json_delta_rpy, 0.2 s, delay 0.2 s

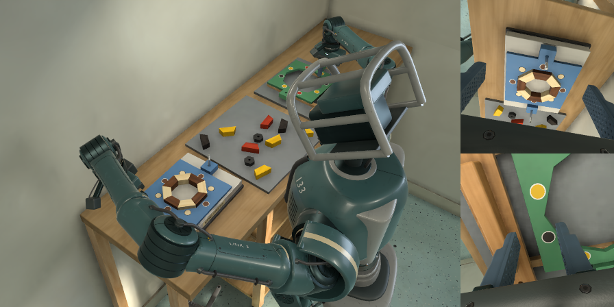R 232 -766 96, -1 1 -100, 95 -30 -1, 42. L 510 157 255, -7 -28 -96, 97 -26 0, 110. Base. Camera 6 758 1139, 27 -66 -70, -93 -38 0

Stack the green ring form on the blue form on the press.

{"right": {"position": {"x": 0.2, "y": 0.2, "z": -17.1}, "grip": 0.36}}
